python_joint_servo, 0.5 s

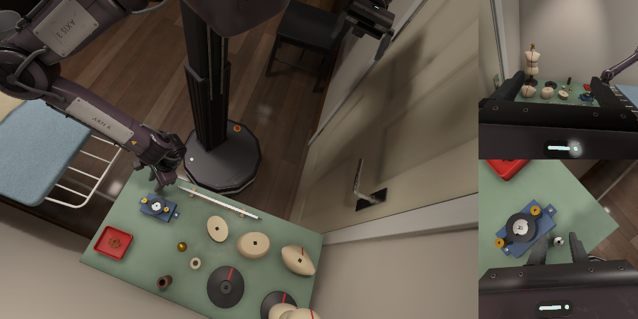R joints -30 64 -30 105 -35 -64 5, 161 -437 68, -7 -48 -87, -99 13 1, 35. L joints -38 29 38 140 -65 31 -135, 326 150 483, 40 -91 -7, -91 -41 10, 110. Torso joints 930. Base. Camera 500 -417 886, -26 31 -92, 63 77 8
right.servo_j([-0.519, 1.124, -0.529, 1.837, -0.606, -1.122, 0.086])
right.gripper.move(0.035)
left.servo_j([-0.661, 0.503, 0.668, 2.450, -1.130, 0.532, -2.361])
left.gripper.move(0.110)
torso.move(0.930)
base.move(0.000, 0.000, 0.000)

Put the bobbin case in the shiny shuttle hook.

right.servo_j([-0.094, 1.195, -1.412, 1.784, 0.450, -1.138, -0.768])
